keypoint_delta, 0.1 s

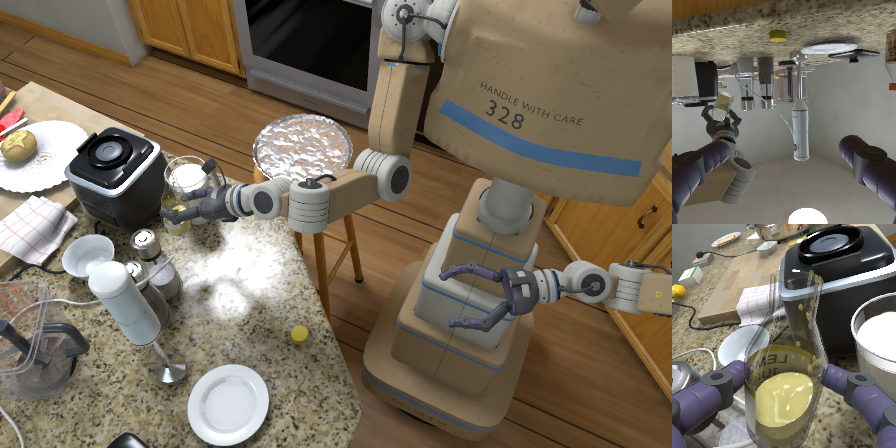R -311 841 646, -87 42 26, 41 33 85, 46, tips 0 -31 145, 0 31 146. L 213 870 456, -98 18 -5, 5 0 -100, 76, tips 0 47 146, 0 -46 147. Camera 1024, 0 81 58, 100 0 0

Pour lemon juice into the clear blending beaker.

R500505494506501522494480500t500535485i500452475 L500500500500500505500500496t500500500i500500500
